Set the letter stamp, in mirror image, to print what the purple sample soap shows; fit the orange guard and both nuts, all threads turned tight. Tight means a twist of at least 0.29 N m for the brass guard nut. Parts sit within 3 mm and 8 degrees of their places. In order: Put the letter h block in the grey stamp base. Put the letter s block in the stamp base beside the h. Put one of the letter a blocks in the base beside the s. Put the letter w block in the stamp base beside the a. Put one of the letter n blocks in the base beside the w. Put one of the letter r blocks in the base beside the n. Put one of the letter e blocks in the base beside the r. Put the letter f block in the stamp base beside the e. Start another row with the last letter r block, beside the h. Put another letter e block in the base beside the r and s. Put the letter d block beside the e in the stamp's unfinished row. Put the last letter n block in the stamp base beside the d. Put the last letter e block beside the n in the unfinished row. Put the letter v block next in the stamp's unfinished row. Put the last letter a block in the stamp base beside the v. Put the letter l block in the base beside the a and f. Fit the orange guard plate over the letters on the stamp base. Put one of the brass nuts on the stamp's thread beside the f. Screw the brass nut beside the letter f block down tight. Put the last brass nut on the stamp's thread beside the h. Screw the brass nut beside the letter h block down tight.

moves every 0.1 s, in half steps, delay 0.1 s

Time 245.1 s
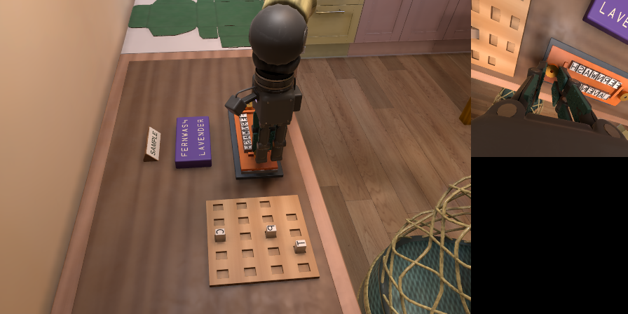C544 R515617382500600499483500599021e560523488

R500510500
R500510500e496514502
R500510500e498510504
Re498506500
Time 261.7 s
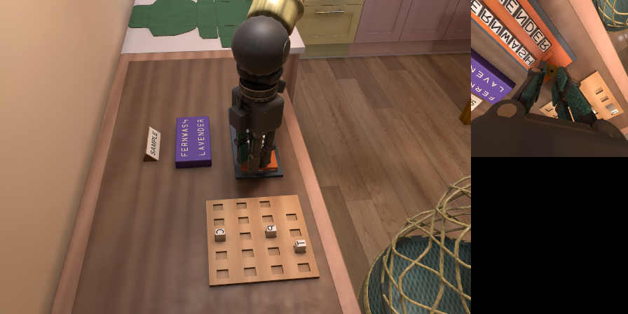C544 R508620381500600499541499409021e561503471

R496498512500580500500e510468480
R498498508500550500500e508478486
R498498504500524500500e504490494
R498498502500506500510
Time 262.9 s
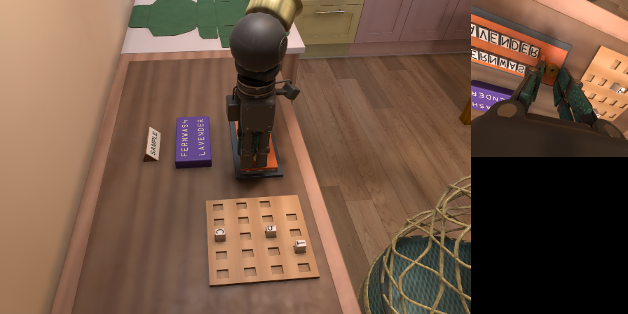C544 R508619381500600499527499404027e562501470

R506502488500390500500e486544526
R508500490500388500500e490540524
R512500490500386502500e492538522
R512500494500386502500e494536524
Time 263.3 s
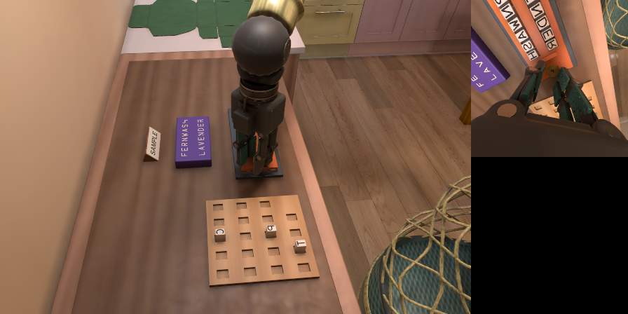C544 R510620379500600499584500445027e560508474

R514500498500390500500e494536524
R512500498500392500500e496532522
R512500500500392500500e498530522
R512500504500392500500e498528520
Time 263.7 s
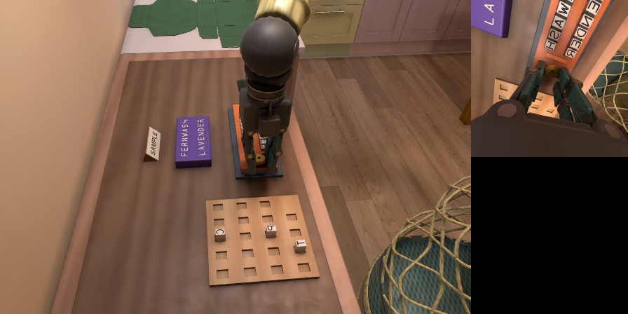C544 R513620379500600499594501534027e559517481

R512500506500392500500e500528524
R510500508500396500500e500528522
R508500510500398500500e502526524
R506500512500396500500e502524520
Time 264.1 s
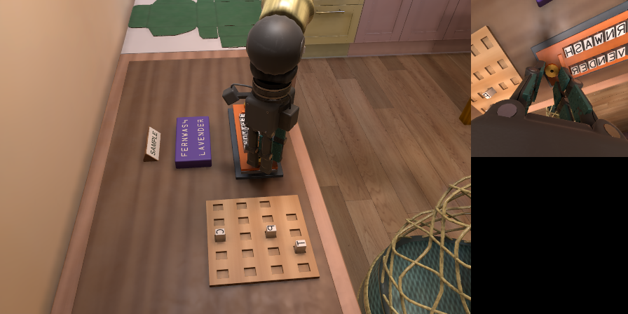C544 R515620381500600499543501590027e559523486

R504500512500398500500e502524520
R502500508500422500500e502518516
R500502504500452500484e500512508
R500500502500476500500
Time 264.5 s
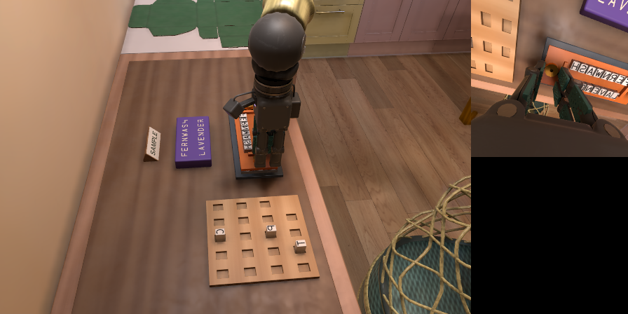C544 R515620383500600499486501599023e559527489

hold
R500498500
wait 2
R500498498500516500500
R500498496500534500500
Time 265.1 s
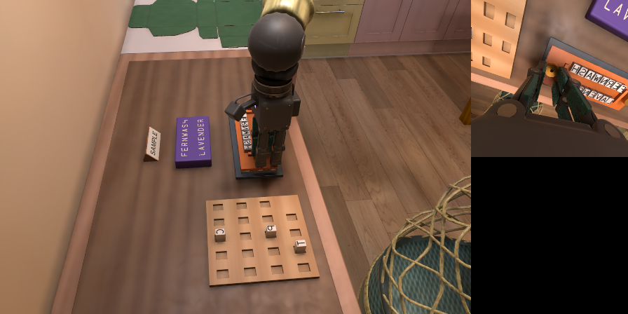C544 R515620383500600499483501598022e559527489

R498498492500564500500e498488488
R498498488500590500500e498484484
R494498488500602502500e498476480
R492498488500606502500e498472476
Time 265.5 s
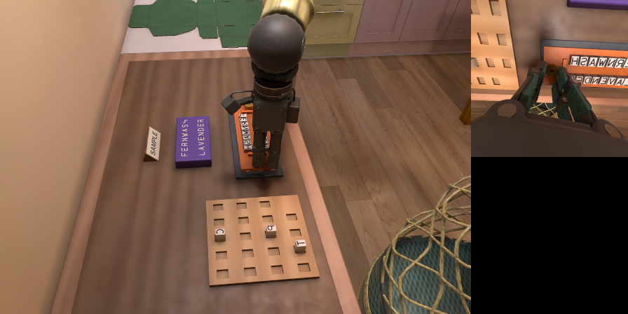C544 R515620381500600499536501593022e559523486

R490498490500608500500e498472476
R488498492500608500500e500472476
R486498494502608500500e500470476
R486498498502608500500e502468474
